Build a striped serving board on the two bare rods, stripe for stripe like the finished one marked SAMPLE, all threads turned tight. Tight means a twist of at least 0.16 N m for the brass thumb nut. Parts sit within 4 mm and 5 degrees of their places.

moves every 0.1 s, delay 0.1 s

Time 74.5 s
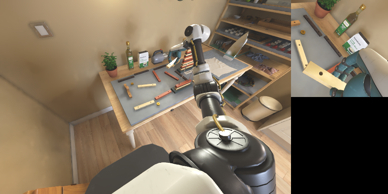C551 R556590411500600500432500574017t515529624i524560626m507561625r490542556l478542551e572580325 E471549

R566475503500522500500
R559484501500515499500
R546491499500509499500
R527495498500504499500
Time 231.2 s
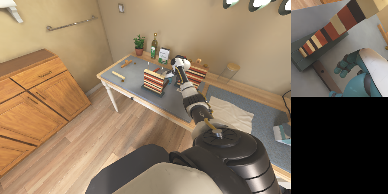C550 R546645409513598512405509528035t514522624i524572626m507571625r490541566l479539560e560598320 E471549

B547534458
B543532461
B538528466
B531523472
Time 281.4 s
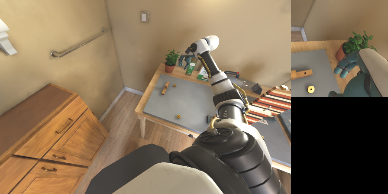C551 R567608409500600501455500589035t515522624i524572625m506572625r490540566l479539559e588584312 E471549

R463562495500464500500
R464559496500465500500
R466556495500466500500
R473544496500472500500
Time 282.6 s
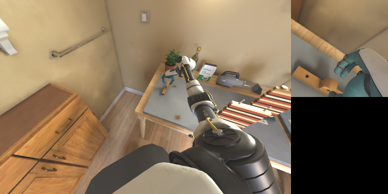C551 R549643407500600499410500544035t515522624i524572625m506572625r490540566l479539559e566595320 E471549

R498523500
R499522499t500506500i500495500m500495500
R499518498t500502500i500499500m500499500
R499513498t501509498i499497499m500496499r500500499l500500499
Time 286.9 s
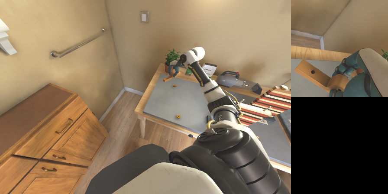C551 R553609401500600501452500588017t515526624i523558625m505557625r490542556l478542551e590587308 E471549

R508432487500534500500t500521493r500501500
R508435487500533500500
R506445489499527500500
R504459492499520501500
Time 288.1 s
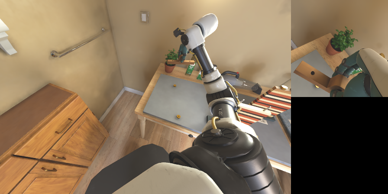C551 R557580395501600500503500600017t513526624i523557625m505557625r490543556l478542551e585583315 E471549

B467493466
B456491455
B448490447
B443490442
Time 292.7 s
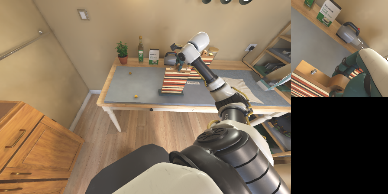C551 R557595395500600500503500600025t514521624i524561625m506562625r490543556l478542551e592584308 E471549

Rt501502500r500499505l501498506
Rt501504500m501501500r500499503l500499504
Rt500503500
Rr500500502l500500502
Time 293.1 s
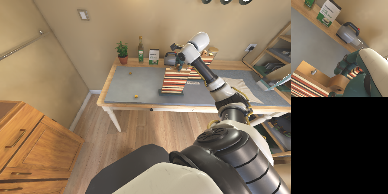C551 R557595395500600500503500600033t515522624i524570625m506570625r490540562l478539556e592584308 E471549

Rr500500502
Rt500501500
Rr500500502l500500502
R499491499t500497500i500504500m500504500r500500502
R499479499t500496500r500500502
R498470499
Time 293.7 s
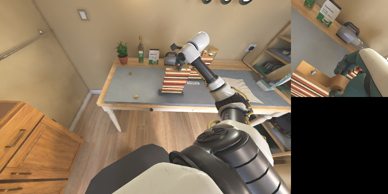C551 R557592395500600500503500600037t515521624i524573625m507573625r490540565l478539559e591584309 E471549

R496468498500499500500
R486476497500496500500
R470487496500490500500
R452502495500483500500
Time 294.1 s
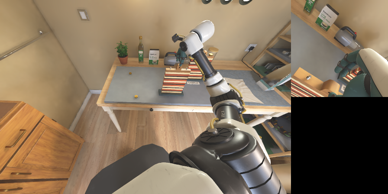C551 R554584394500600500500500600040t515519624i524574625m507574625r490540566l478539560e582586315 E471549

R438515494500476499500
R433528494500472499500
R434537493500470500500
R440544491500471500500
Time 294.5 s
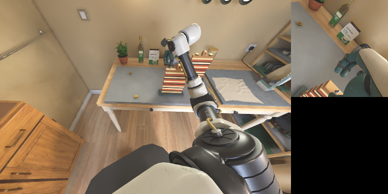C551 R531591393501600500468500595040t515519624i524574625m507574625r490540566l478540560e562599318 E471549

R445550489500473500500
R448554487500475500500
R451556486500477501500
R452558484500479501500
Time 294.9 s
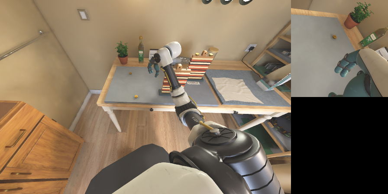C551 R510611389501600500437500578040t515519624i524574625m507574625r490540566l478540560e548612311 E471549

R454557484500482500500
R455558485500484500500
R456557486500486500500
R462550489501489500500
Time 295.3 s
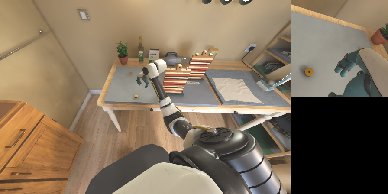C551 R493634383500600500420501560040t515519624i524574625m507574625r490540566l478540560e534620302 E471549

R471538492501493500500
R483522496501496500500
R492509498
hold
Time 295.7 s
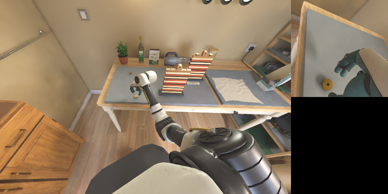C551 R483648381501600500415500553040t515519624i524574625m507574625r490540566l478540560e528622298 E471549

hold
hold
R501505498500499500500
R502512498
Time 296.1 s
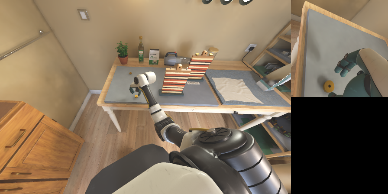C550 R483648381500600500415500552040t515519624i524574625m507574625r490540566l478540560e527622298 E471549

R502517498
R500515499t500506500i500495500m500495500
R500513499t500512500i500489500m500489500
R500510499i500489500m500489500
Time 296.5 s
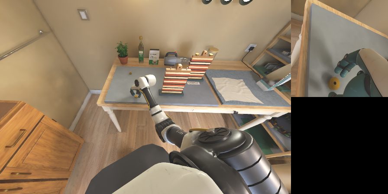C551 R483655381500600500414500552030t515524624i524569625m507569625r490540566l478540560e528623297 E471549

Rt500501500i500499500m500499500
Rt501505499i500499500m500499499r500500499l501500499
Rt501510497i499497499m499496498r500500497l501500497
Rt501514496i499493498m499493498
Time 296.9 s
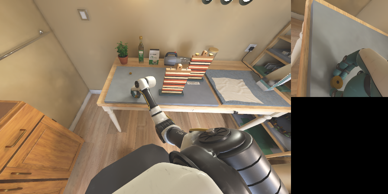C550 R483657381500600500414500552021t515530624i524565625m506566625r490540564l479540558e528623296 E471549

R499498499m500493498r500500497
Rm500493498r500500497l501500498
Rt501511497l501500498
Rr500500497l500500498
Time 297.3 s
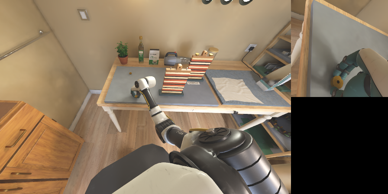C551 R483657381501600500414500552019t515530624i523564625m506565625r490540561l479540555e528623296 E471549

Rr500500497l500500498
hold
R500496499r500501498l500501498
R500486499
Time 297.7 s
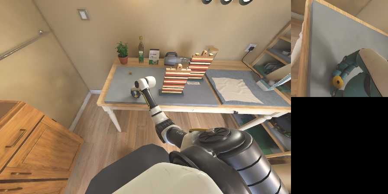C551 R483656381500600500414500552019t515530624i523564625m506565625r491540558l479540553e528623296 E471549

R500474499
R499468499t500511497r499501499l500501499
R499470498500499500500
R500480498
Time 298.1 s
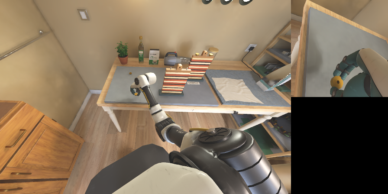C550 R483646381500600500414500551019t515530624i523564625m506565625r490542557l478541552e528622298 E471549

R500490499r500501499l500501499
hold
hold
hold
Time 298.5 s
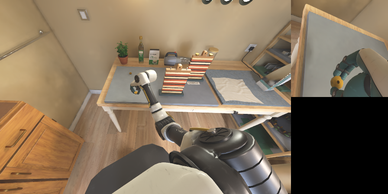C551 R483645381500600500414500551019t515530624i523564625m506565625r490542556l478542551e528621299 E471549

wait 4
B497499495
B490497481
R501498498 B482494463
B475492450
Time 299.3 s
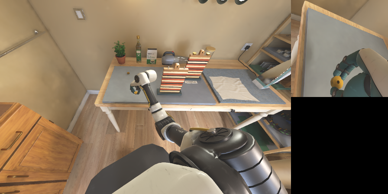C551 R484645380501600500414501551019t515530624i523564625m506565625r490542556l478542551e530621298 E471549

B473491448
B477492455
B486495472
hold
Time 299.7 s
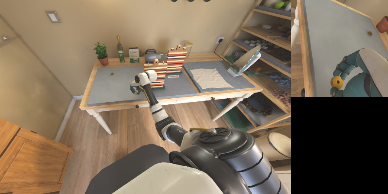C550 R482644382500600501414499551019t515530624i523564625m506565625r490542556l478542551e526621301 E471549

hold
hold
hold
hold
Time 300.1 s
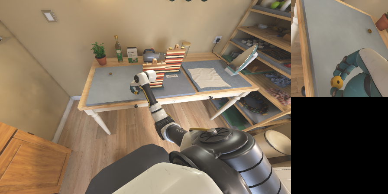C551 R483645381501600500414500551019t515530624i523564625m506565625r490542556l478542551e529621299 E471549

hold
hold
hold
hold
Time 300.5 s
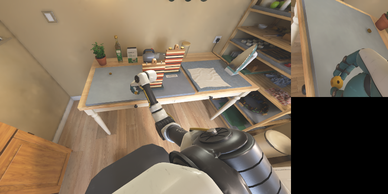C550 R483645381500600500414500551019t515530624i523564625m506565625r490542556l478542551e528621299 E471549

hold
hold
R496486499
R493473501500499500500
R492452504500498500500
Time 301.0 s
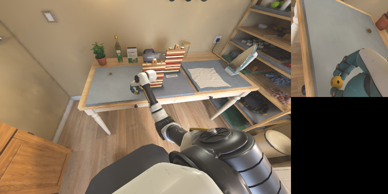C551 R482642381500600500414500551019t515530624i523564625m506565625r490542556l478542551e526620301 E471549

R497440508500497500500
R505432514500497500500
R513431520500497500500
R519433526500497500500
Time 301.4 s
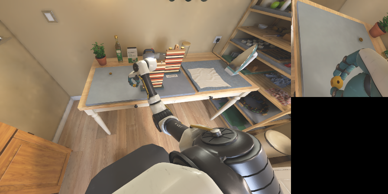C551 R482620385500600500412500548019t515530624i523564625m506565625r490542556l478542551e525610313 E471549

R522435531500497500500
R522440533500497500500
R523445533500497500500
R527456530500495500500
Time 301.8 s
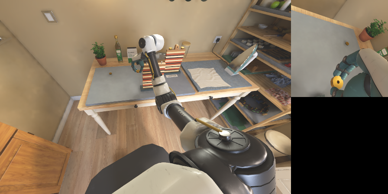C551 R491597397500600500410500544019t515530624i523564625m506565625r490542556l478542551e527591327 E471549

R531469526500494500500
R531482521500494500500
R525490516501496500500
R515495509
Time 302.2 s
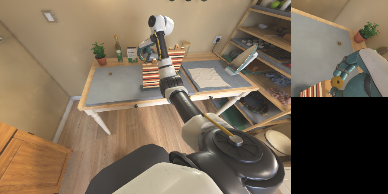C551 R502587408500600499407500537019t515530624i523564625m506565625r490542556l478542551e532577334 E471549

hold
hold
Ri499496499m500493497r500501500
hold
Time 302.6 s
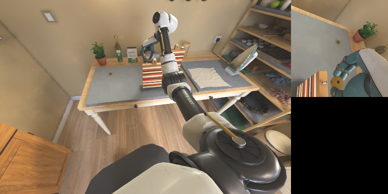C551 R504586409500600500407500537019t515530624i523564625m506565625r490542556l478542551e533576334 E471549

R498500496
R496504490
R496508488
R497509492
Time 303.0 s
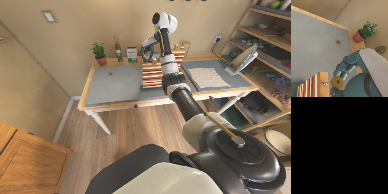C551 R504588408500600500407500537019t515530624i523565625m506565625r490543556l478542551e533580333 E471549

R499507496
R500505498
R500504498
R500503499
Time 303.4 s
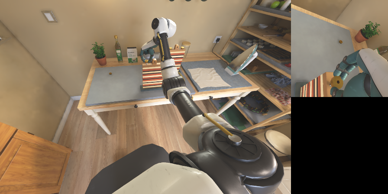C551 R503591407500600500407500537019t515530624i523565625m506565625r490543556l478542551e534582332 E471549

R499501499
hold
hold
hold
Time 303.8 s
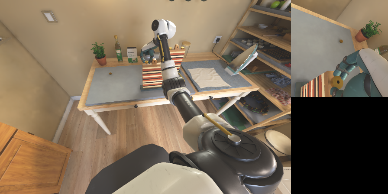C551 R503592407500600500407500537019t515530624i523564625m506565625r490543556l478542551e534582332 E471549

R499499499
R499500499500503500500t500510497i500496499
R499500499500518500500
R499500498500535500500t500509498
R499499497500551500500i500497500m500494498
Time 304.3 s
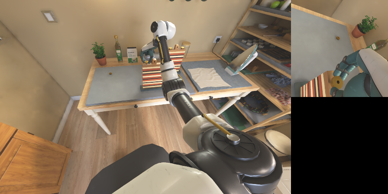C551 R503593407500600500417500556020t514530624i524564625m506565625r490543556l478542551e534587330 E471549

R499498497501559500500
R500498498501563500500
R500498498500563500500
R500498498500565499500
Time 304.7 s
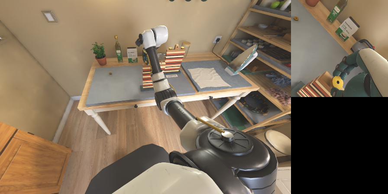C551 R503593407499600500482500598020t514530624i524564625m507565625r490543556l478542551e522595324 E471549

R500498498500566499500
R500498498500558499500
R500498499500545499500t502508498i499498499m499495498
R500498499500515499500t501503499i500499500m500498499
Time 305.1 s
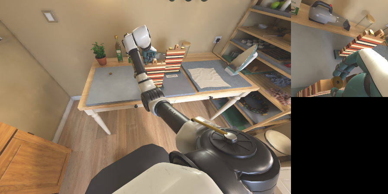C551 R504593407499600500555500583020t514530624i524564625m507565625r490543556l478542551e508590322 E471549

R500498499500483499500t500499500i500501500m500501500
R501498498500456499500t500497500i500503500m500503500
R501498498500441499500t499497500i500504500m500504500
R500498499500435500500m500503500
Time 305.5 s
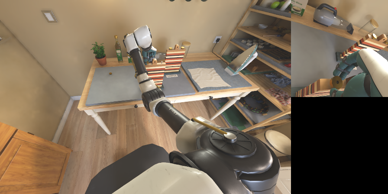C551 R504593407501600500516500599025t514527624i524567625m507567625r490543556l478542551e514594322 E471549

R499498499500434500500m500501500
R499498499500434500500t500499500i500501500r500498503l501498502
R499498498500434501500r500497504l500499503
R499497498500442501500t501499500r500498506l501498505
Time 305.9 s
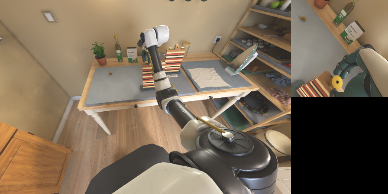C551 R503593407502600500435501576028t514525624i524569625m507569625r490541558l478541553e531592328 E471549

R499496498500455502500t501502501i500497500m500499501r500499508l501498507
R498497499500471501500t501504501i500495500m500496501
R499497499500484501500t500505500i500495500
R499498498500498501500t500506500i500494500m500494500l500500501
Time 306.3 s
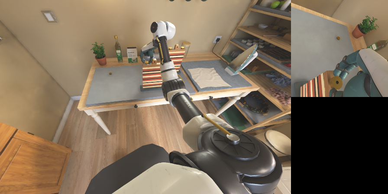C551 R503593407501600501408500539023t515527625i524565626m507566626r490540566l479539559e534583332 E471549

R500498498500511501500t500501500i500494500m500494500
R500499498500530500500t500501499i500499499m500494499
R500499498500547500500t501507498i499498499m500498499r500500499
R500499497500558500500t502512497i499496499m499497498r500500497l500500498
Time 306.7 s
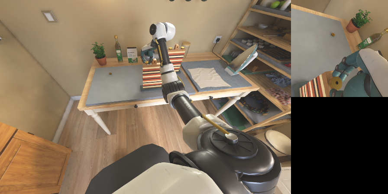C551 R503593407500600500426500567021t514527625i524563625m507562626r490540566l479539560e533590329 E471549

R499498498500562500500t502516496i499494498m499496497
R499498498500563500500t502514497i499493498m499494497r500500497l501500497
R498498498500562499500r500500497l501501497
R498498498500562499500t503513497m500494498r500500497
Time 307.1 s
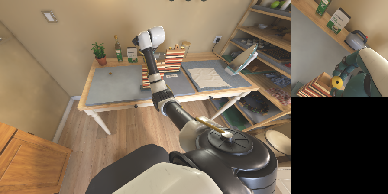C551 R503593407499600500499500600019t514529625i524563626m506563625r490540562l479539557e518595323 E471549

R498498498500561499500i498493498r500500497l500500498
R499497498500550499500r500500497l500500498
R499497498500532499500t503511497
R499498498500505499500t501505499i500497499m500497499r500501500
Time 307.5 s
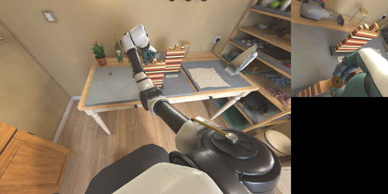C551 R504593407499600500560500580019t514529625i524563626m506563625r491540559l479540554e507589323 E471549

R499498498500478499500t500499500i501500500m500501500r500500502l500500501
R500498498500455499500t500497500i501502500m500503500
R500498499500441500500t499495500i500504500m500505500
R500498499500436500500t500495500i499505500m500506500r500500502l500500502
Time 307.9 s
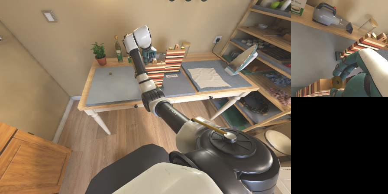C551 R503593407500600500518500598025t514526625i525566626m506566626r491540561l479540555e514594322 E471549

R500498499500434500500t501497500m500503500
R500498499500435500500t501499500r500500502
R500498499500434500500t501501500i500500499r500500502l500500502
R499497499500441501500i500499500
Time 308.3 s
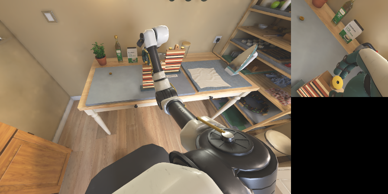C551 R503593407502600500437501578031t514524625i524570626m506569626r491540563l479540557e530592327 E471549

R499496499500453502500t501503500i500498500m500498500r499500503l500500503
R499497498500469502500t500506500i500496500m500494500
R500497498500482501500t500506500i500494500
R500498498500491500500t500503500i500494500m500494500
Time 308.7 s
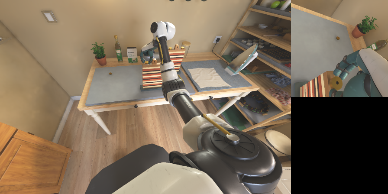C551 R503593407500600501408500539023t515528625i524566625m506565626r490540566l478539560e534584331 E471549

Rt500500499i500495500
Rt500504499i500499499m500498499
Rt500509498i499497499m500497498r500500499l501500499
Rt501514497i499496499m500496498r500500497l501500497
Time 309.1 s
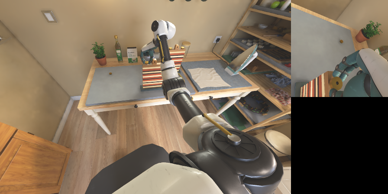C551 R503593407500600500407500536021t515528625i524564625m506563626r490540566l478540560e534583332 E471549

Rt501514496i499494498m500495497
Rm500494498r500500497
R499498498500511500500r500500497l501500498
R499498498500529500500t501512497l501500498
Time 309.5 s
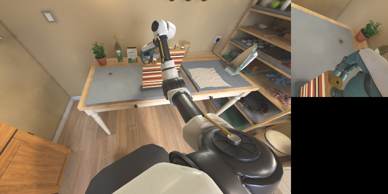C551 R503593407500600500408500540019t515530624i524564625m506563626r490540562l479540556e534584331 E471549

R499498498500546500500r500500497l500500498
R499498498500557500500r500501497l500500498
R499498498500562500500
R499498498500564500500t502512497r500501497l500501498
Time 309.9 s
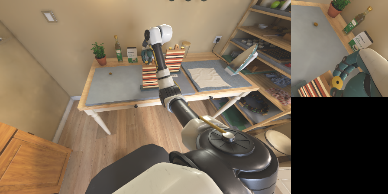C551 R503593407500600500455500589019t514529624i524564625m506563626r490540559l479540554e527594326 E471549

R499498498500564499500
R499498498500565499500
R499498497500561499500t503513497r500501499l500501498
R499497498501552499500
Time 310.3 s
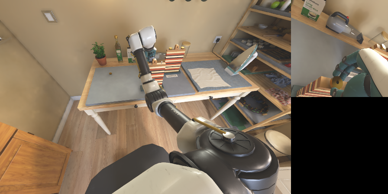C551 R503593407499600500537501593019t514530624i524564625m506563626r490541557l478541552e511592322 E471549

Rt502507498i499497499m500496498l500500499
R500498499500495499500t500501500i500499500m500499500r500499500l500499501
R500498498499465499500t500498500i500502500m500502500
R500498498499445499500t499496500i500504500m500504500
